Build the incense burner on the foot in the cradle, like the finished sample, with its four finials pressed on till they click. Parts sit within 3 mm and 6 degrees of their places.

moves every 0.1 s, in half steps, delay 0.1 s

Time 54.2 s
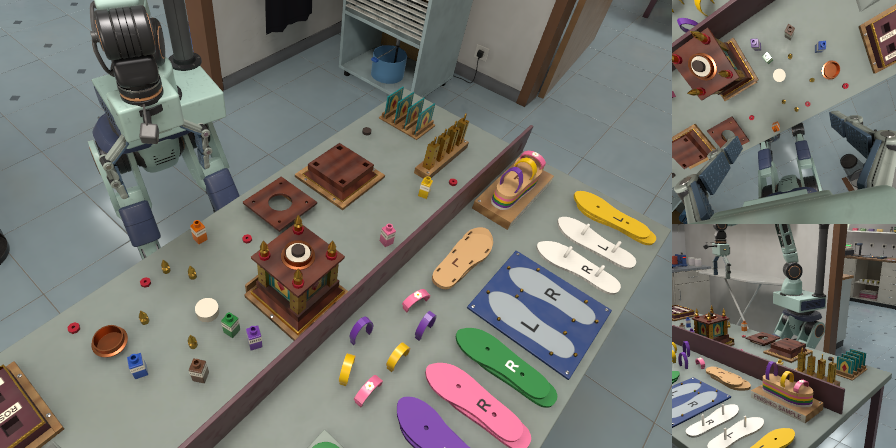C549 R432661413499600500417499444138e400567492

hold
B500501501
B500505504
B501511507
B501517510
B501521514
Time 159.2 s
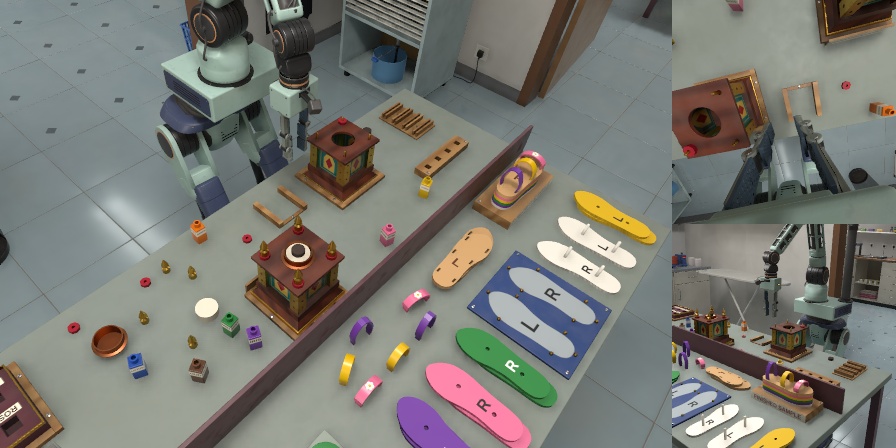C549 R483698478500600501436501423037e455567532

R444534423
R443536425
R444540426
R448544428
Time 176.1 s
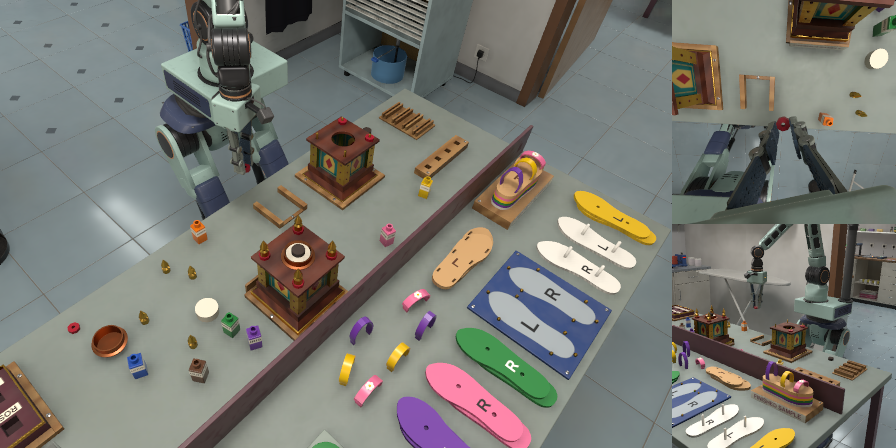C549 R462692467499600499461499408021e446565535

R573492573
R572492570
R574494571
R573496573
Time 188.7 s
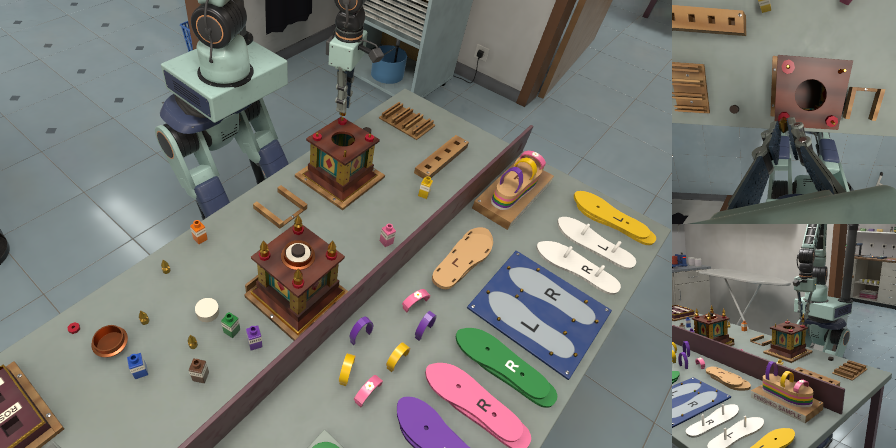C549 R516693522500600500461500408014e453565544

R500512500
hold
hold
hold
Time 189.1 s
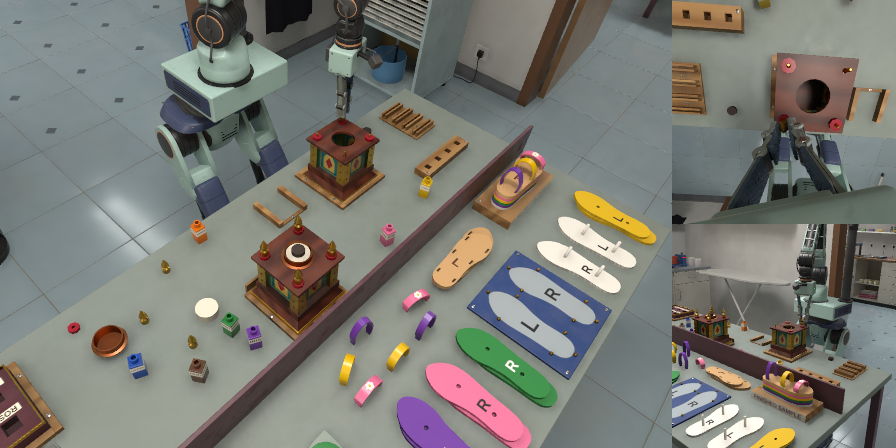C549 R516695522500600500461500408014e454566544

R500510500
R500522500
R500528500
R498536499
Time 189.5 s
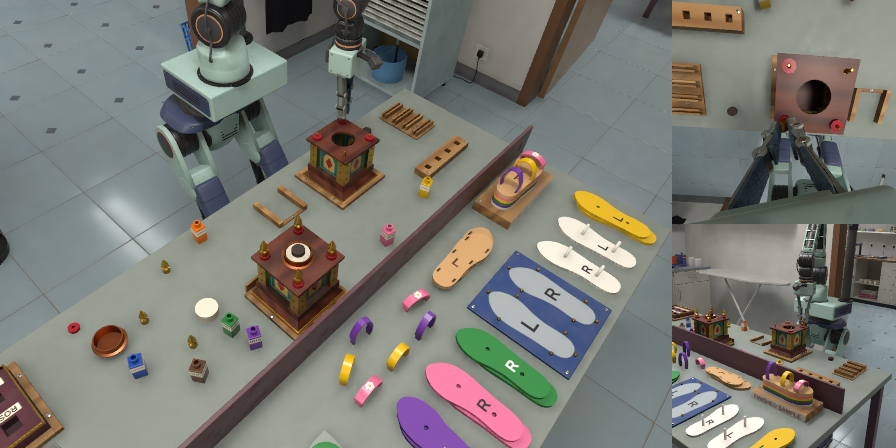C549 R516696522501600499461500408014e456566543

R498532499
hold
hold
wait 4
R499520502
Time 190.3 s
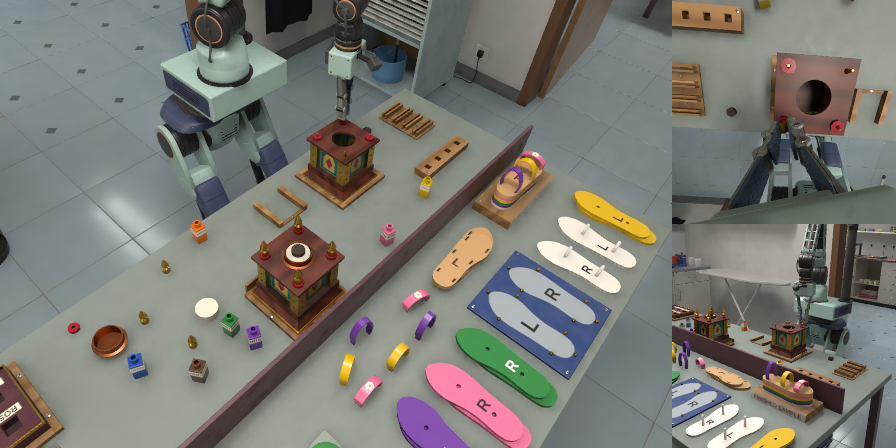C549 R516696522501600499461500408014e456566543

R499510502
R499500502
R499492502
R500490500
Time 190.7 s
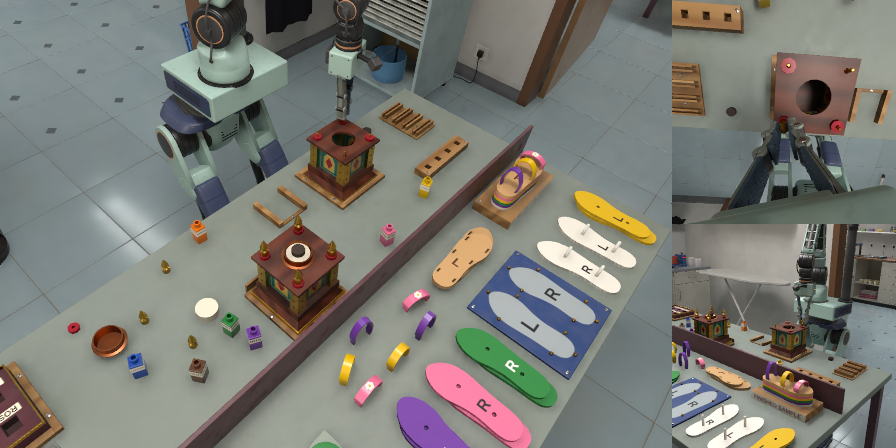C549 R516696522500600499461500408014e455566544

hold
hold
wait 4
R500504500
R500510500500500500518
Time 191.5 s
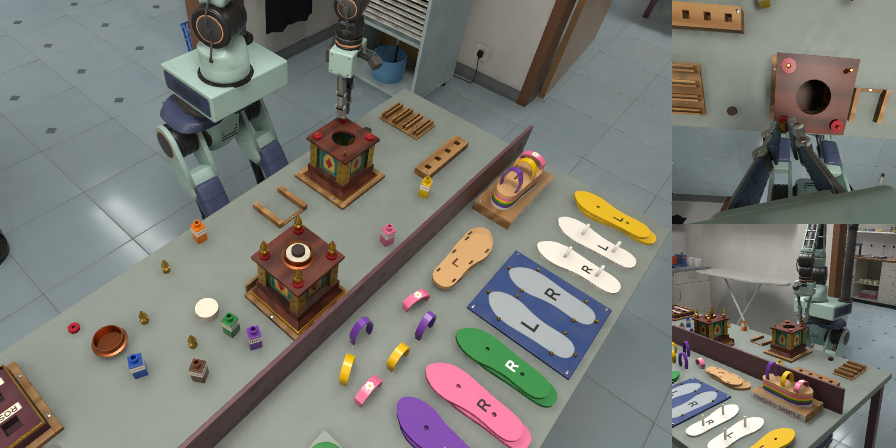C549 R516695522500600500461500408014e455566543

hold
hold
hold
R499502502
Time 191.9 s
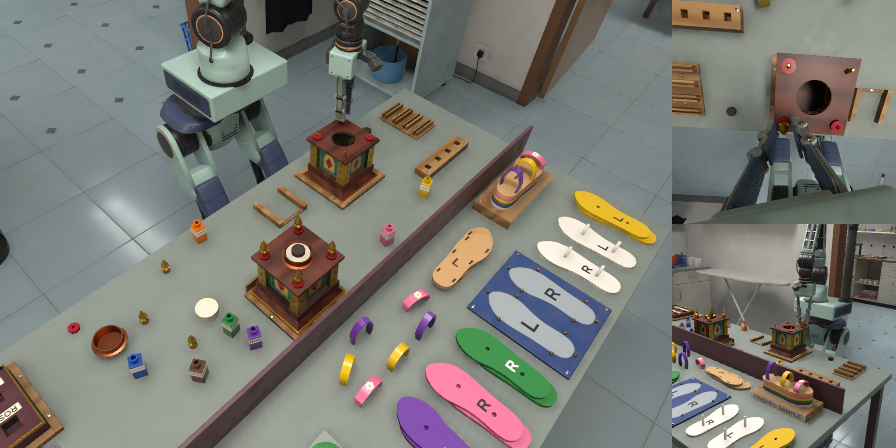C549 R516696522500600500461500408032e456566543

hold
hold
hold
R500480500
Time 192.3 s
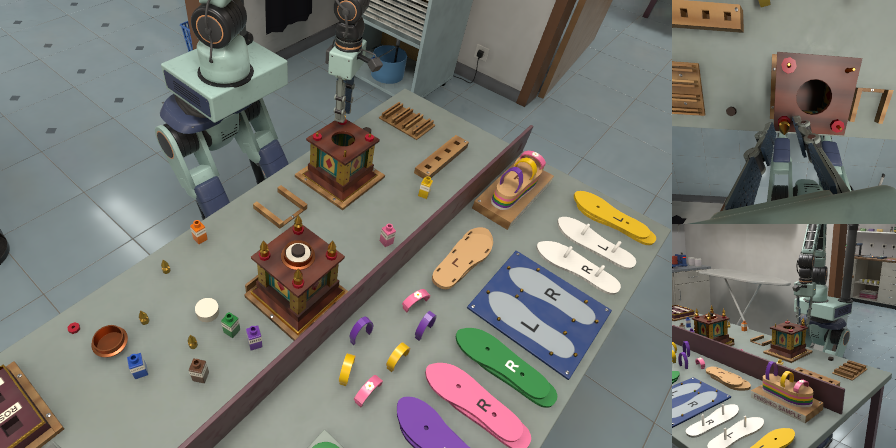C549 R516697522500600500461500408032e456566543

R498460499
R496442495
R494438491
R494458494
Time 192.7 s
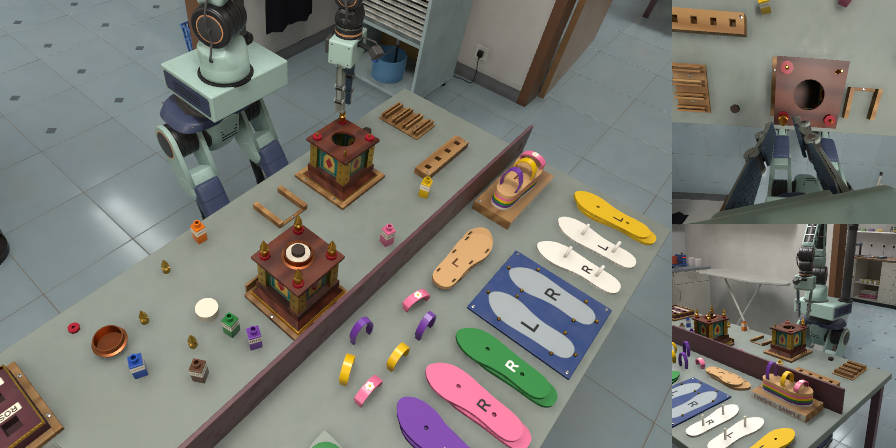C549 R515685521500600499461500408032e447564546

hold
hold
R494498491
R469484467
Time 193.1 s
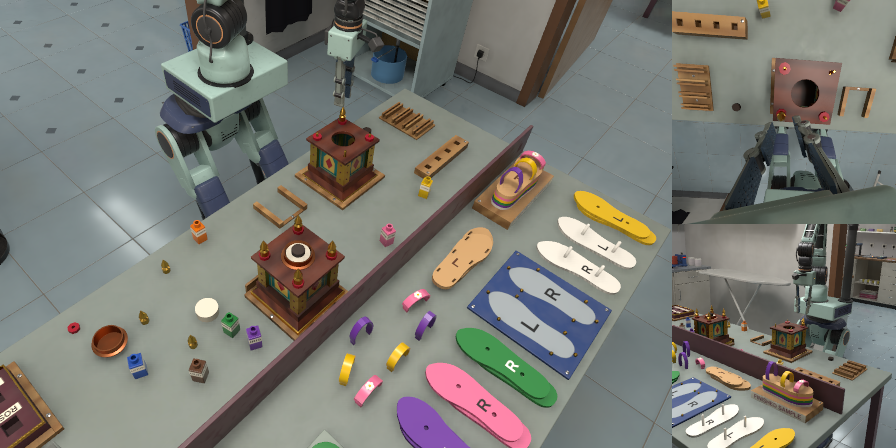C549 R514683520500600500461500408032e446564546

R445478445
R431486432
R429500428
R429510428
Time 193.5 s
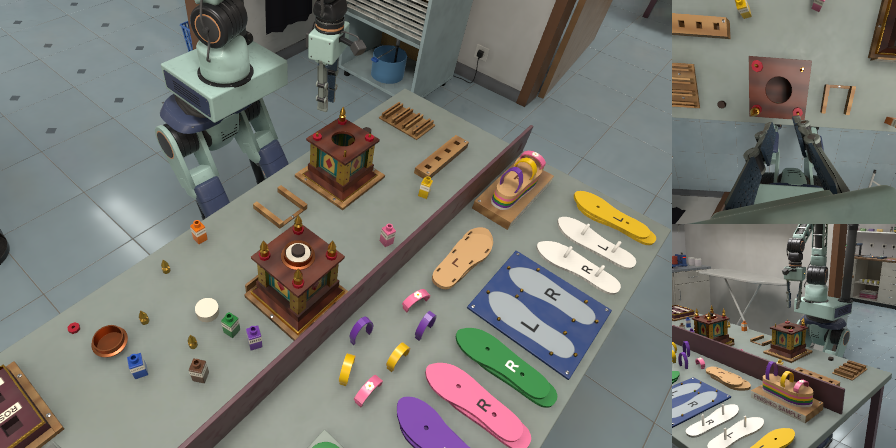C549 R500680506501600500461500408032e438564548

R428516426
R429520428
R431522429
R431524429
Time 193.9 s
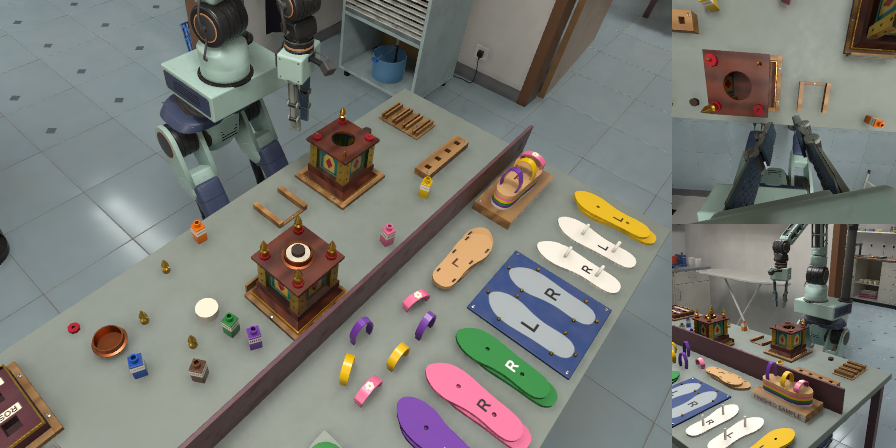C549 R485684491501600501461501408032e438564545

R430526427
R430528427
R431528429e538508465
R431530429e545510457
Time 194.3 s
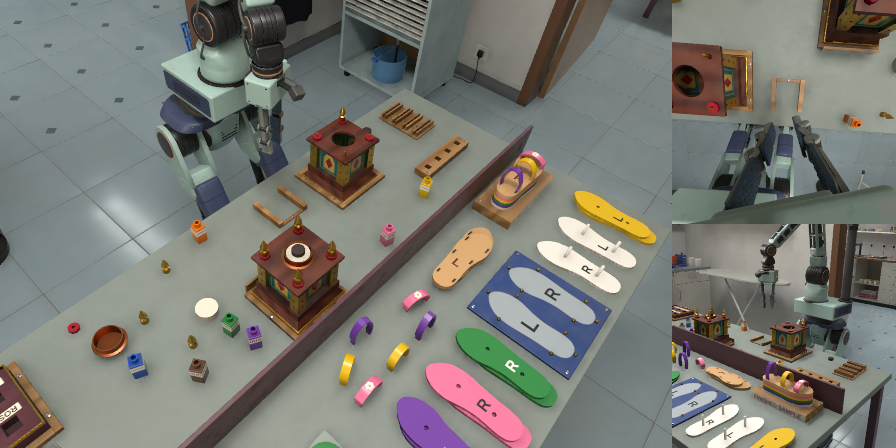C549 R469690475500600501461501408032e445565538

R433530429
R430530427
R430532427
R432532431
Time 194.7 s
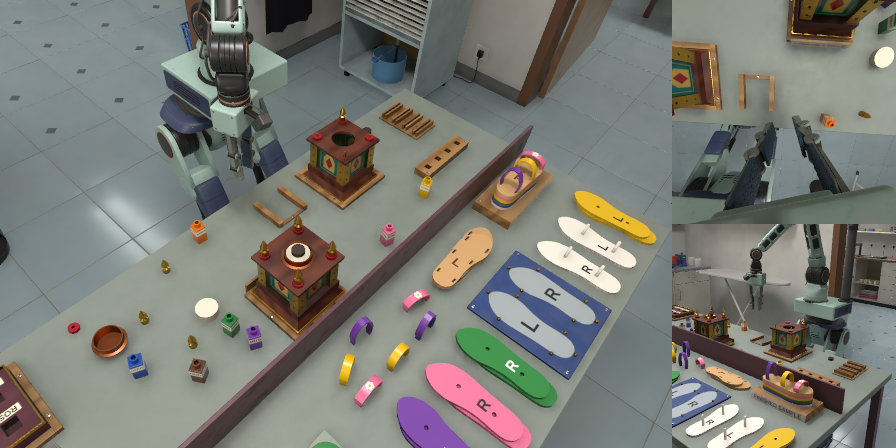C549 R453697459500600501461501408032e454569524

R432532431
R431532429
R432532431
R431532429
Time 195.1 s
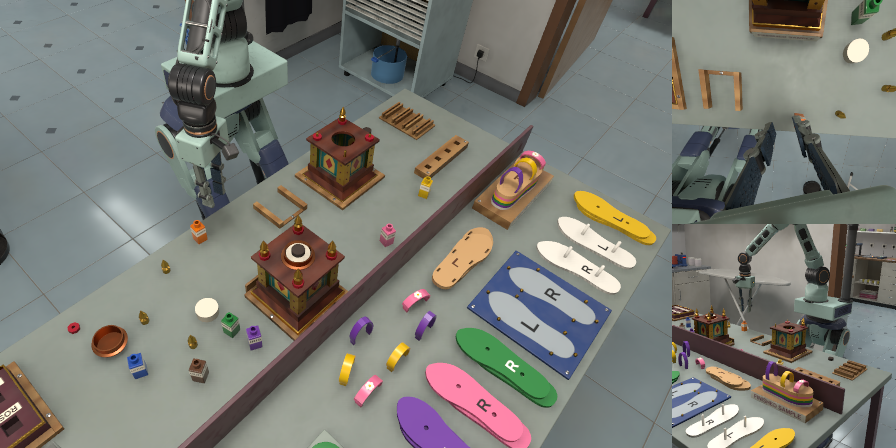C549 R438704444500600501461501408032e455576507

R432532431
R431532432
R431534432e480548434
R436538435
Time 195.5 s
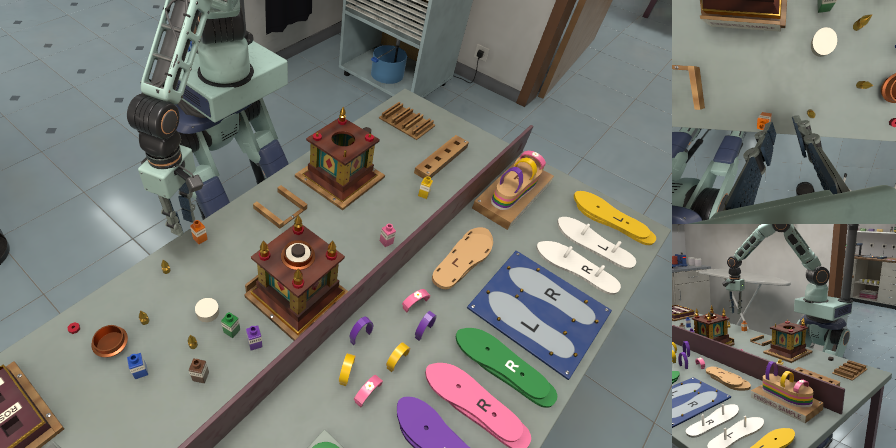C549 R423712429500600501461501408032e450587491

R447538444
R464536464
R483528482
R495514492
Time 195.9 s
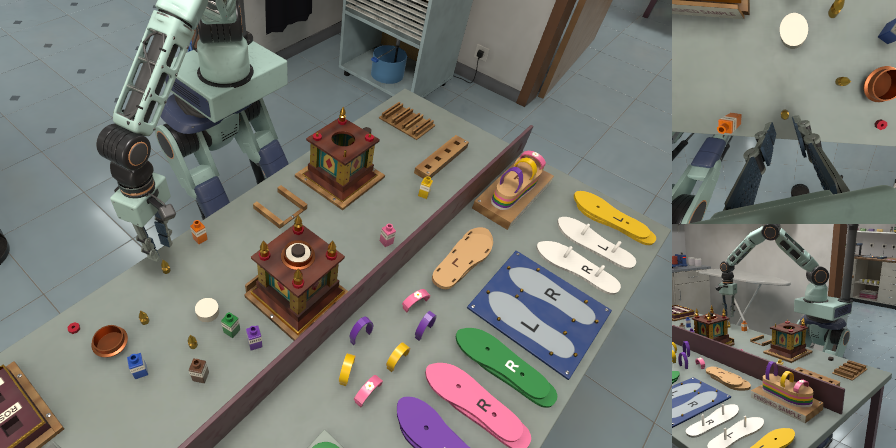C549 R414719420500600501461501408032e446595482

hold
hold
hold
hold
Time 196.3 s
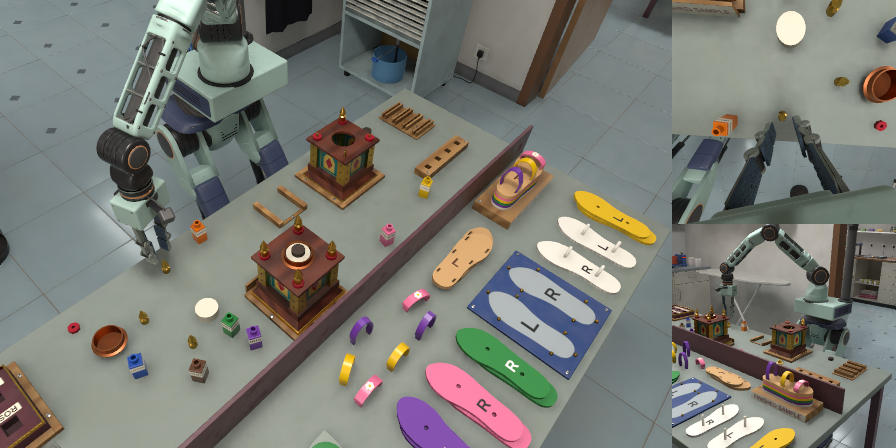C549 R414720420500600500461500408032e446595482

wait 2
R502514504
R503530507
R502544504
R502548501
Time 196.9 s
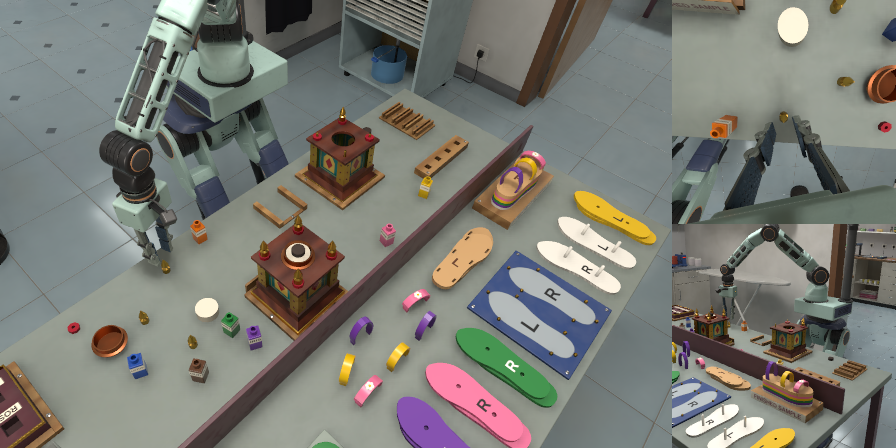C549 R415724421500600500461500408032e445598480

R500540500
R500526500
R500514500
hold
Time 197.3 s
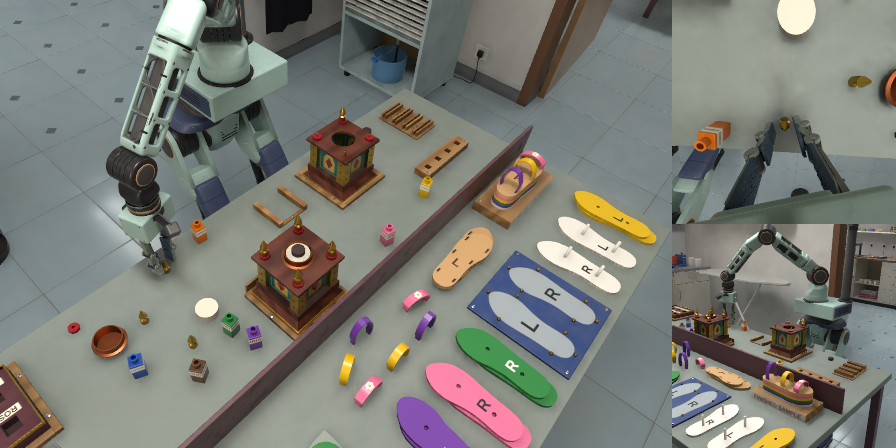C549 R415732421500600500461500408032e445601477

hold
R500500500500500500468
hold
hold
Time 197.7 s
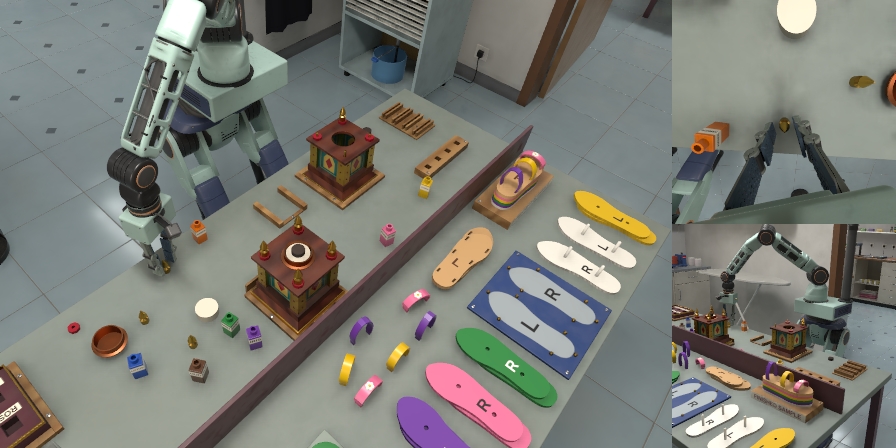C549 R415732421500600500461500408026e445601477

hold
hold
hold
hold
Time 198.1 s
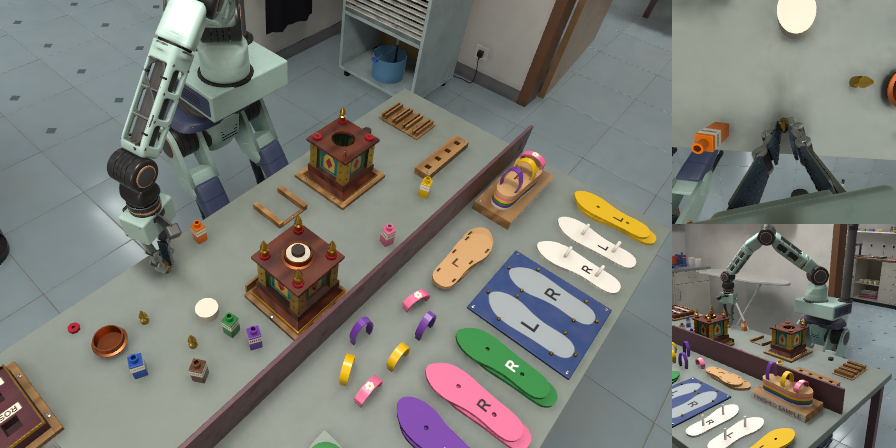C549 R415732421500600500461500408014e445601477

hold
R500478500
R502454501
R509430505e515462533
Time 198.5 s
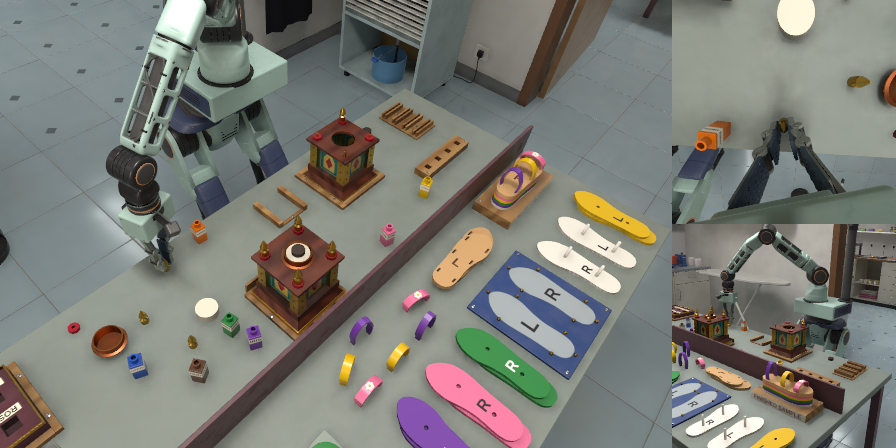C549 R415727421500600500461500408014e445598479

R516416512e521454543
R530410520e523446554
R541414529e524446561
R555426541
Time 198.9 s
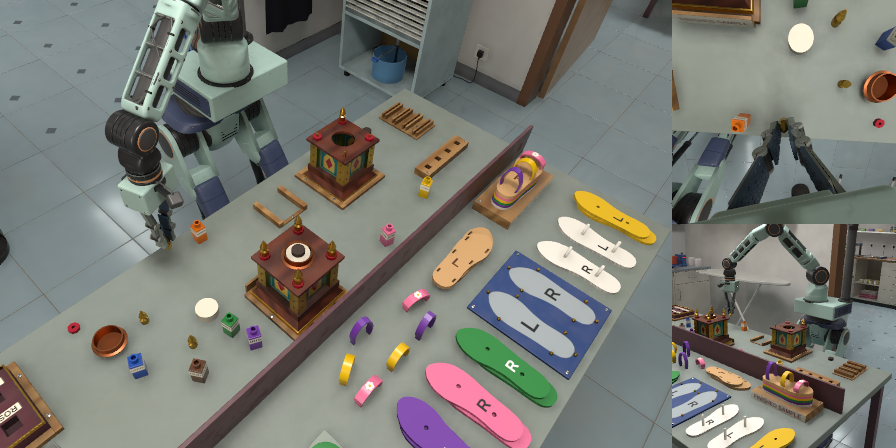C549 R421708425500600499461499408014e450587491

R567438548
R574450552
R576460556
R579468558
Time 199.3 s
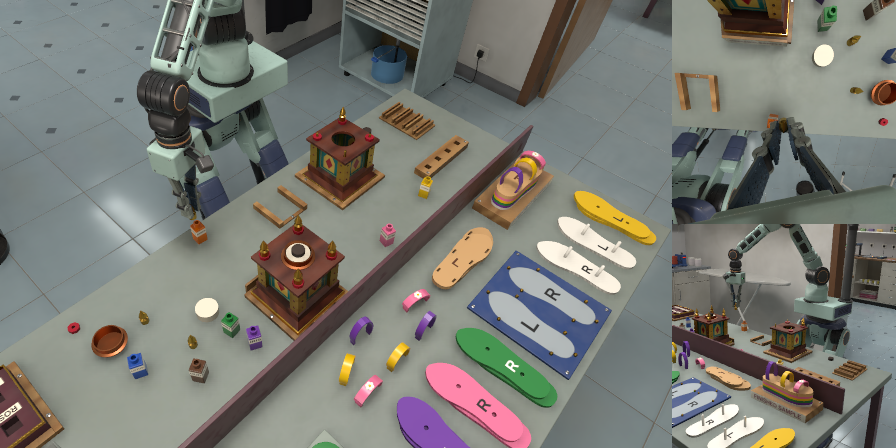C549 R437697437499600499461499408014e454576507

R581474556
R582478557
R581482559
R583484560
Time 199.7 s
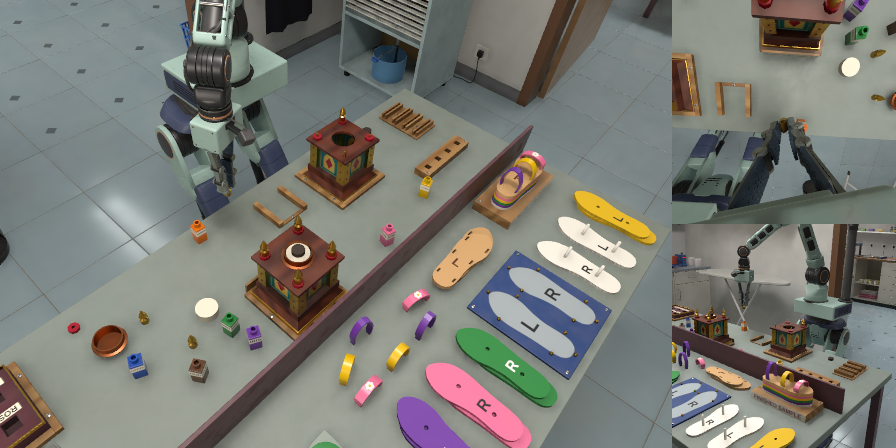C549 R455692450499600499461499408014e455570521

R583486560
R585488561
R585490561
R585492561
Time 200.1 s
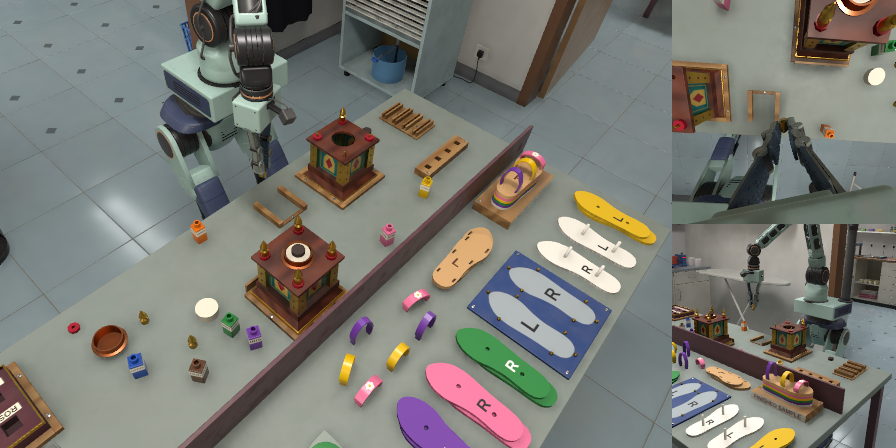C549 R474689463499600499461499408014e453567531

R583494560
R583494560
R585494561
R585496561
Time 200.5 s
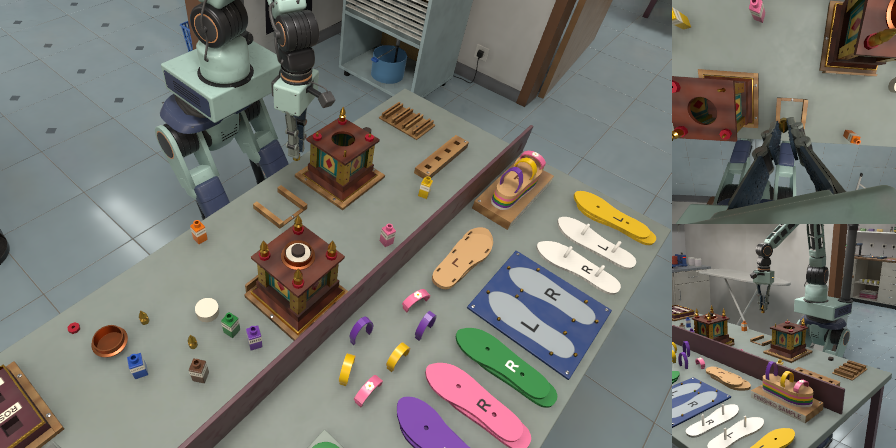C549 R492688476499600499461499408014e454566536

R583496560e519502519
R583496560
R585498561
R584500558
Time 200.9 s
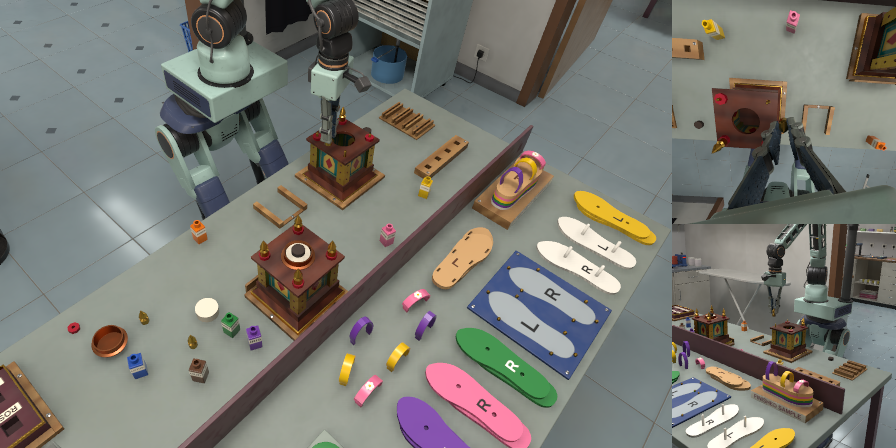C549 R511687489499600499461499408014e459567540

R583500560
R581500559
R574504552
R558508540
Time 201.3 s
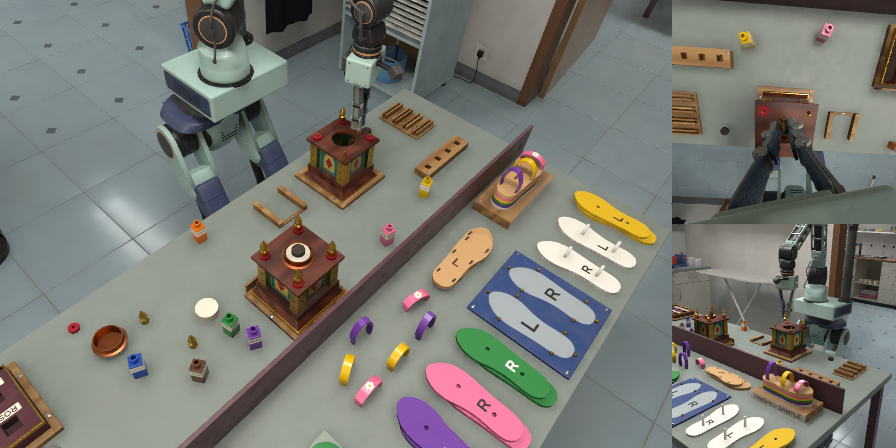C549 R528687502499600499461499408014e467569542

R537508527
R518504513
hold
hold
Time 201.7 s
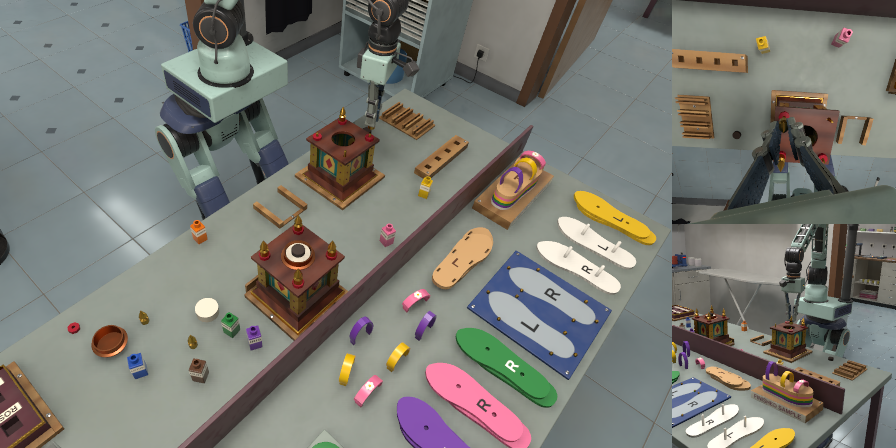C549 R534688505500600499461499408014e470570543

hold
hold
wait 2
R497514501
R497530501
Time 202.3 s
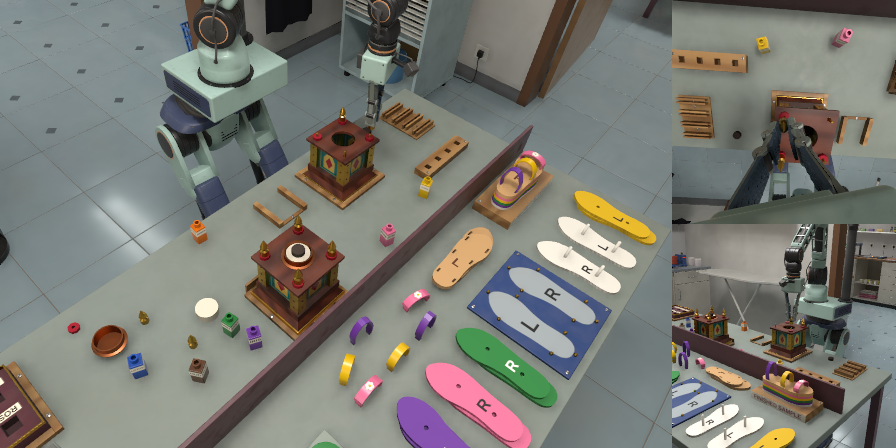C549 R533689505500600500461500408014e470571542

R499532502
R500522500
R498512499
hold
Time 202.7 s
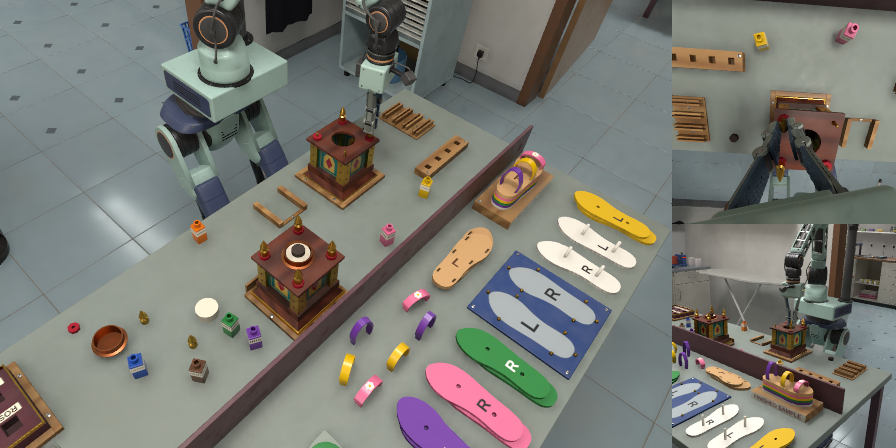C549 R533695505500600500461500408014e473572542

hold
hold
hold
R500510500
R500522500
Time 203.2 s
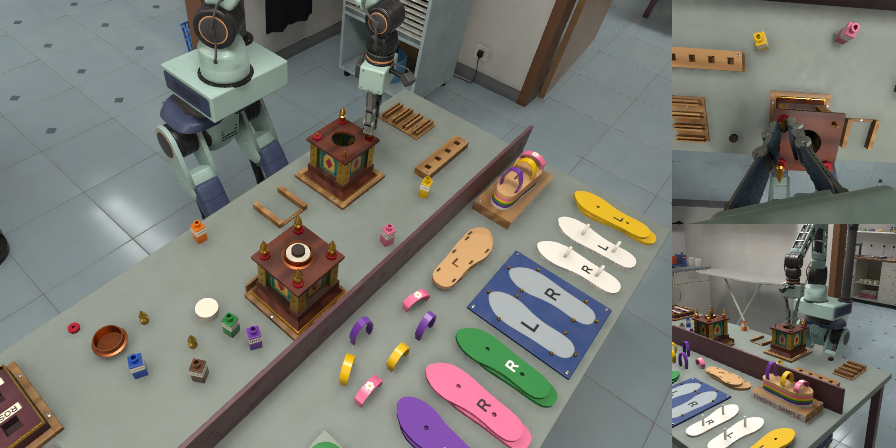C549 R533695505500600500461500408014e473572542

R500528500
R500534500
R497536501
R497532501
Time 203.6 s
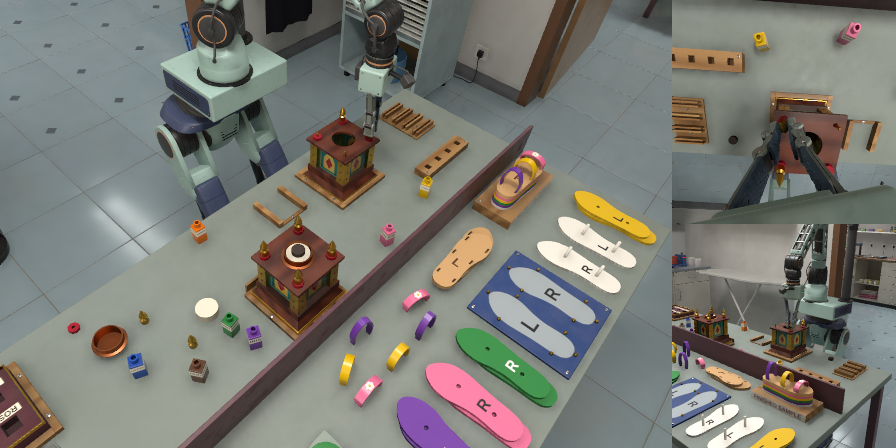C549 R533696505501600499461500408014e474572541

hold
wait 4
R497520501
R497510501
R499500502
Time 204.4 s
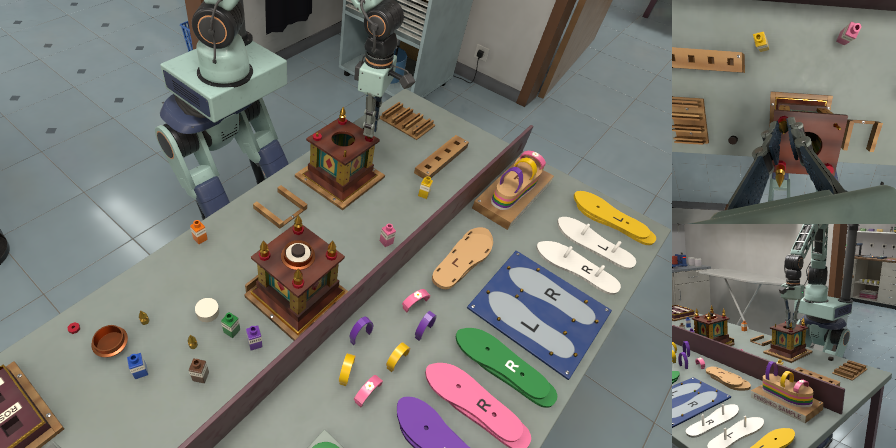C549 R533696505501600499461500408014e473572542

R499492502
R500490500
hold
hold
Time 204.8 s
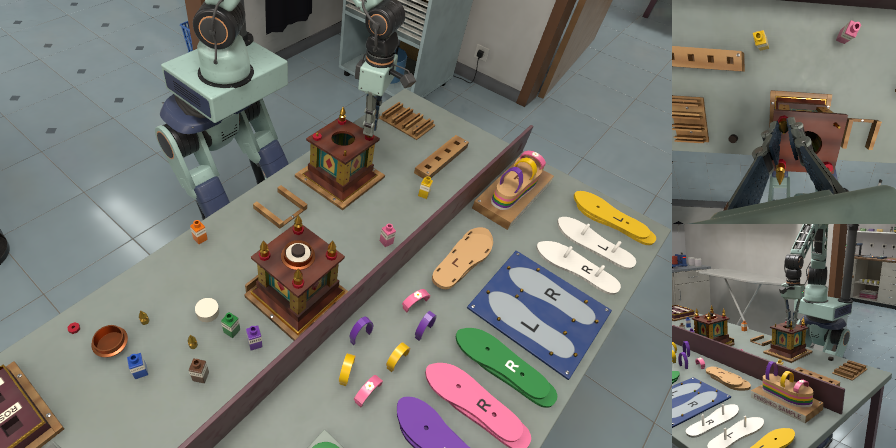C549 R533696506500600500461500408014e473572542

hold
hold
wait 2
R500502500
R500508500500500500518
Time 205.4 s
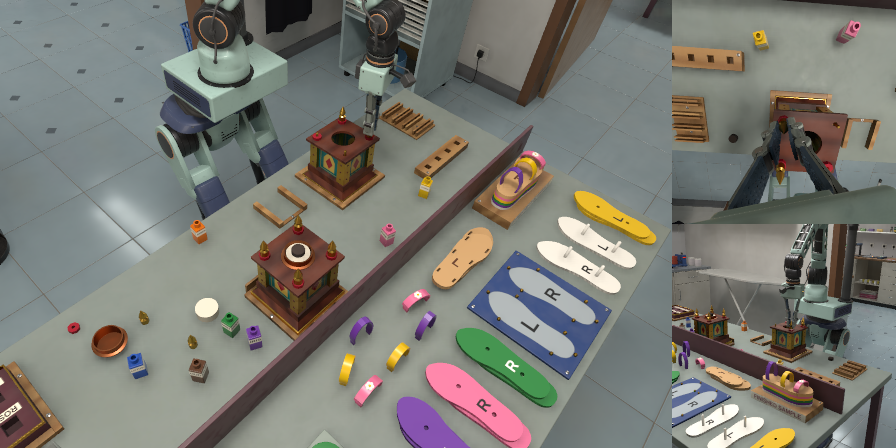C549 R533696506500600500461500408014e473572542

R500508500
hold
hold
hold
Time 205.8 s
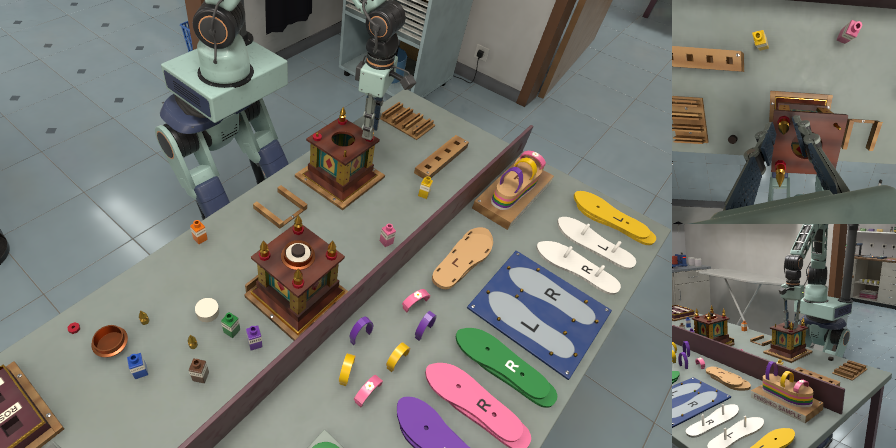C549 R533697506500600500461500408032e474572541

hold
R500480500
R498458499
R494442494
R487436487
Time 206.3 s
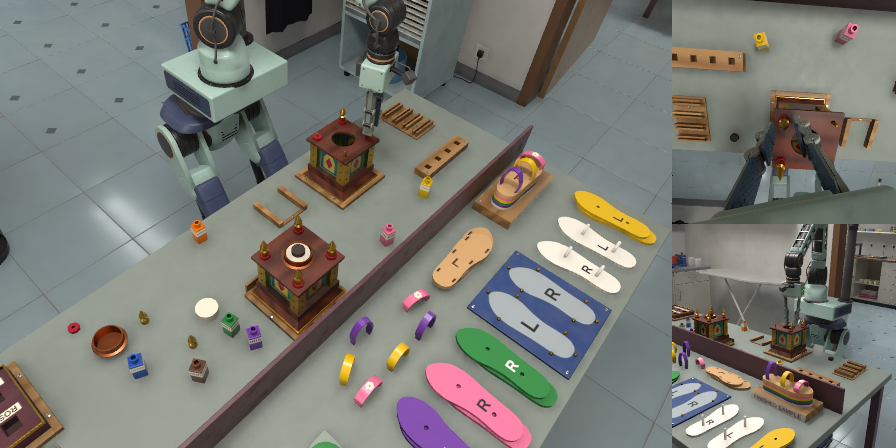C549 R533691505500600500461500408032e469570542

R464446466500496500500
R445464445500494500500
R430482431500492500500
R426496429500492500500
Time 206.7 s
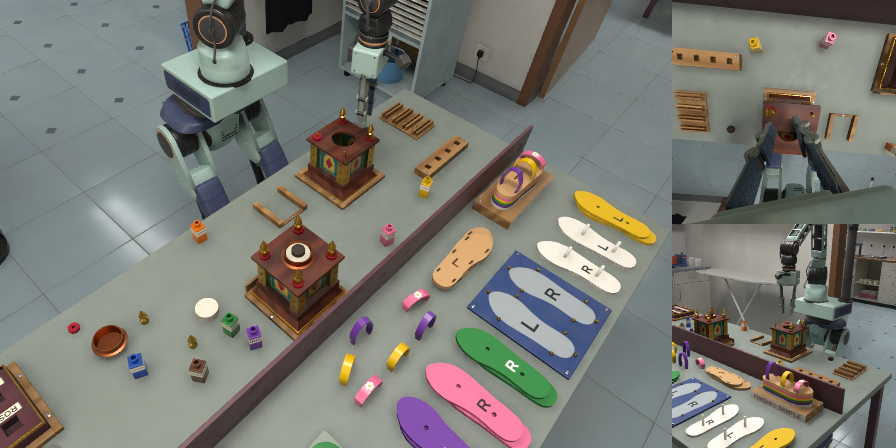C549 R524680496500600500464500407032e460567541

R424506428500492500500
R425510426499492502500
R427514427499492502500
R425518426499492502500e507504481
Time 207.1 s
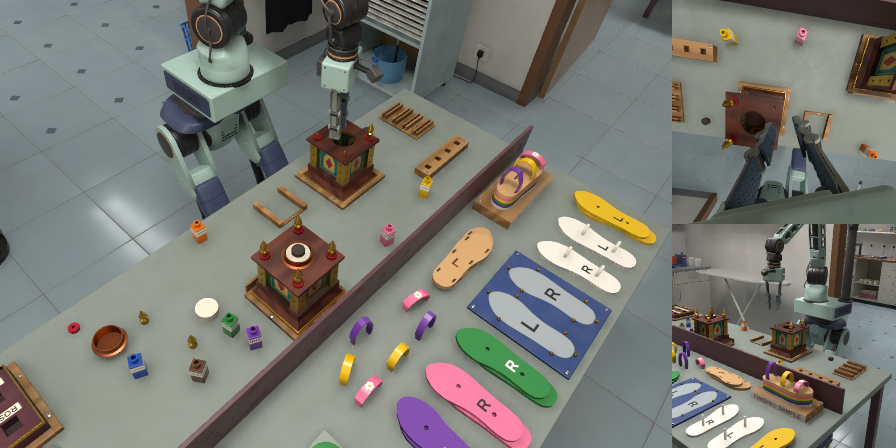C549 R507681481500600500470500405032e457567537

R427520427499492502500
R429520428499494502500
R427522427499494502500
R428522430498492499500
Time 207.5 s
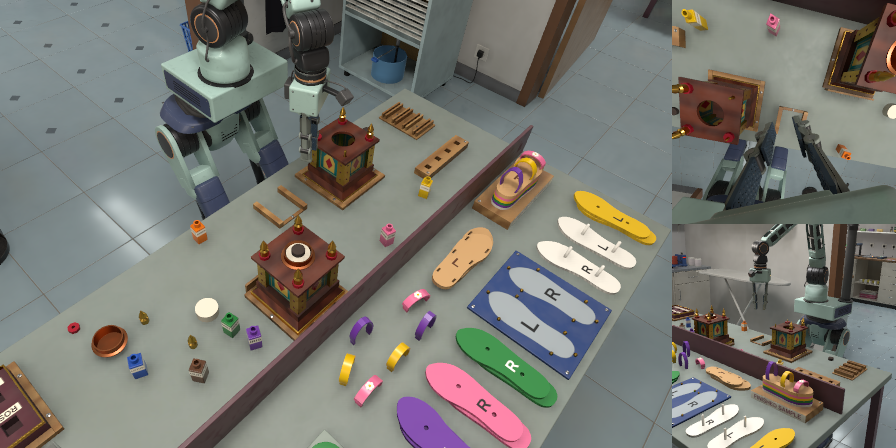C549 R491686465500600500475500403032e459569530

R426524429498492499500
R426524429499492502500
R427526427499492502500
R431526429497492501500
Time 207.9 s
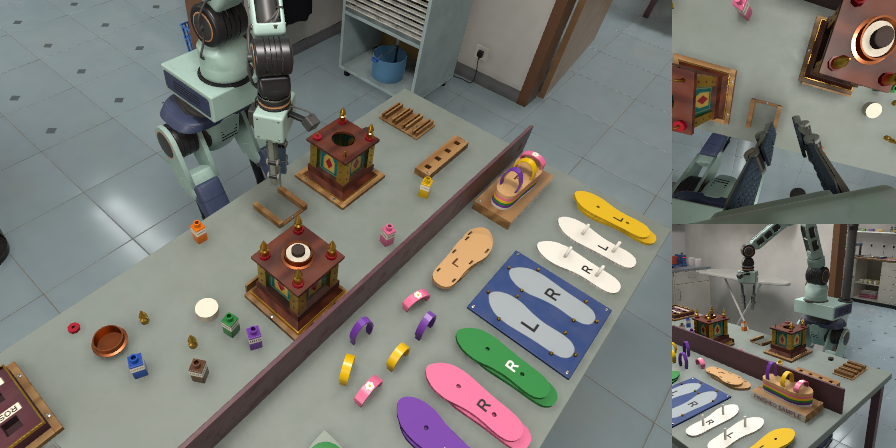C549 R474691449500600501481501402032e461573519

R428526430497492501500
R426526429497492501500
R429526428499494502500e496534437
R429526428499494502500e493538435
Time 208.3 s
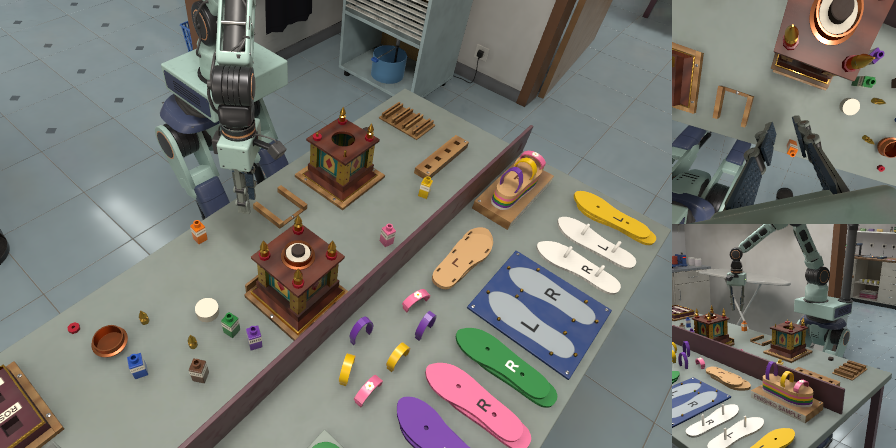C549 R458697434500600500487500401032e460579505

R428528430498492499500e484538434
R426528429498492499500
R426528429497492501500
R430528431497492501500
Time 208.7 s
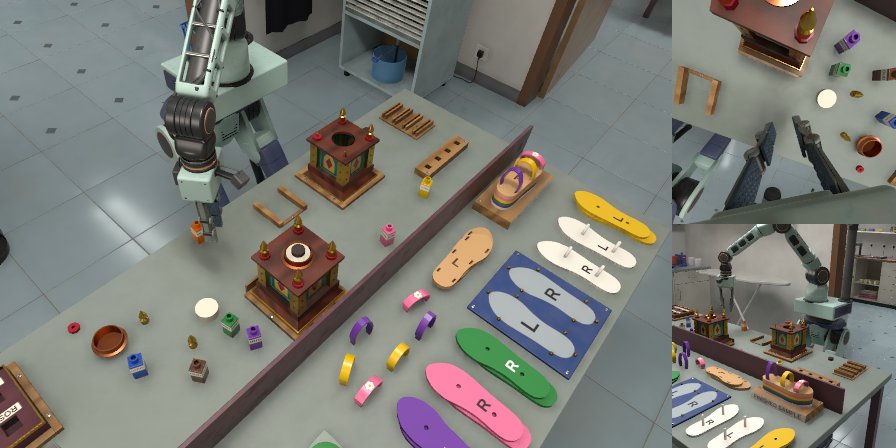C549 R442703418500600501493501400032e455589490

R430526431497494501500
R428528430498494499500
R429530428498492499500
R428530430497492501500
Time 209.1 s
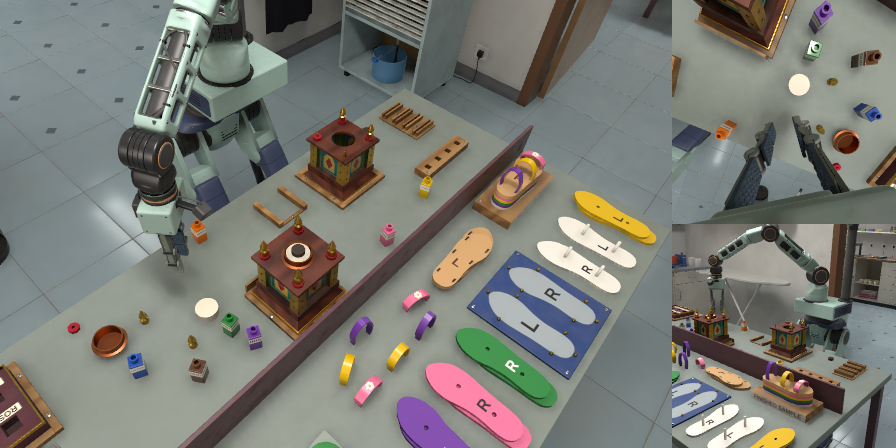C549 R426709403500600501498501400032e446602476

R433532433497492501500
R439534442497494501500
R456536457
R477530476497498501500
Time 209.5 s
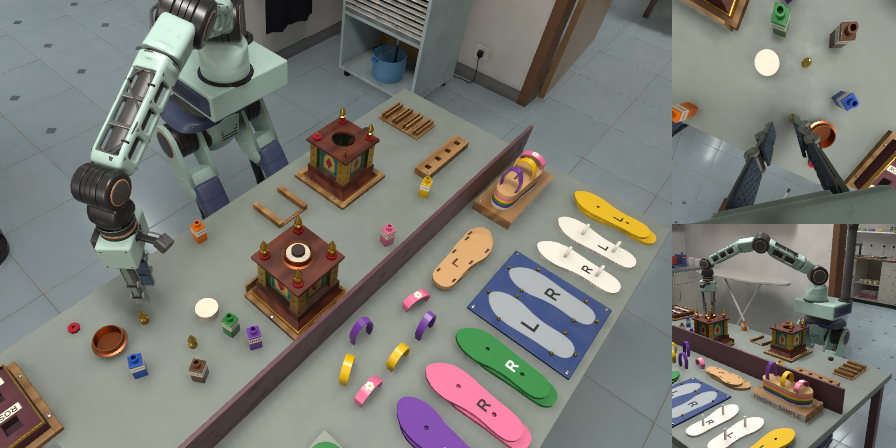C549 R412717389500600500504500400032e435617467

R492516490
hold
R500500500500500500500
hold
